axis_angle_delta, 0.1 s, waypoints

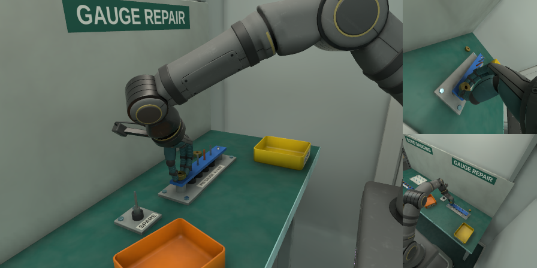R 521 108 851, 0 0 -100, 5 -100 0, 17, tips 17 24 104, 20 55 105, 8 53 105. Base. Camera 199 552 1142, 48 -80 -35, -86 -51 -3

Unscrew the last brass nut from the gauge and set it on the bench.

position: 0.2 0.1 0.1; rotation: 0.00 0.00 1.00 11.5; gripper: 0.2; thumb: -0.4 2.4 -1.0; index: -0.2 -1.3 -0.4; middle: -0.3 -1.1 -0.5
base: 0.0 0.0 0.0
